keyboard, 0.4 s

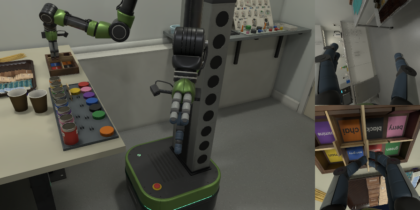R -539 492 1358, 3 99 -12, 44 -12 -89, 0, tips 0 -8 144, 12 7 146, -12 6 146. L 58 354 487, -14 45 -88, 7 89 45, 126, tips 0 75 145, 12 -74 147, -12 -74 147. Base. Camera 1306, 1 50 87, 100 -3 0

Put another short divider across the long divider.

R> a1
